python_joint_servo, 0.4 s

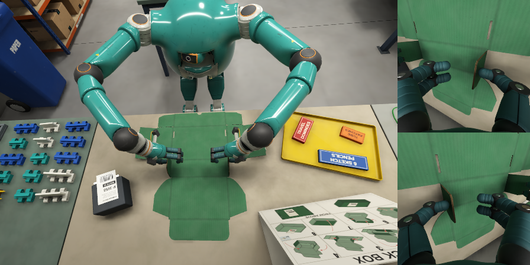R joints 114 55 -83 72 120 -69 -54, 619 -93 70, -1 44 -90, -1 90 44, 47, tips 0 -34 132, 12 30 131, -12 30 131. L joints 114 56 -84 72 120 -69 -54, 620 100 71, 0 -43 -90, 0 90 -43, 46, tips 0 34 132, 12 -30 131, -12 -30 131. Torso joints 385. Base. Camera 863 71 785, -45 -8 -89, -1 100 -9
right.servo_j([1.988, 0.967, -1.451, 1.255, 2.094, -1.206, -0.947])
right.gripper.move(0.047)
right.move_thumb(0.000, -0.034, 0.132)
right.move_index(0.012, 0.030, 0.131)
right.move_middle(-0.012, 0.030, 0.131)
left.servo_j([1.994, 0.980, -1.461, 1.263, 2.089, -1.205, -0.940])
left.gripper.move(0.046)
left.move_thumb(0.000, 0.034, 0.132)
left.move_index(0.012, -0.030, 0.131)
left.move_middle(-0.012, -0.030, 0.131)
torso.move(0.385)
base.move(0.000, 0.000, 0.000)

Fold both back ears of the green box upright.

right.servo_j([1.986, 0.966, -1.451, 1.255, 2.094, -1.205, -0.948])
right.gripper.move(0.046)
right.move_thumb(0.000, -0.032, 0.129)
left.servo_j([1.994, 0.981, -1.460, 1.265, 2.089, -1.205, -0.940])
left.move_thumb(0.000, 0.032, 0.129)
